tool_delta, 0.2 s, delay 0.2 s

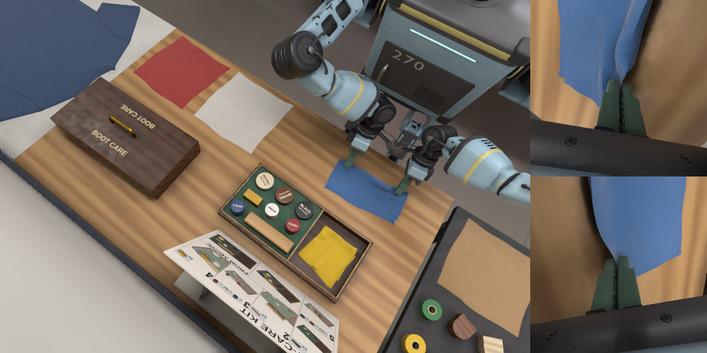R 329 945 490, -21 90 -38, -45 -44 -78, 3. L 482 945 399, -22 89 -40, 45 46 77, 2. Base. Camera 969, 5 91 42, 100 -6 0

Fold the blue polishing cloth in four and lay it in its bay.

R500500500500500500516 L500500500500500500516
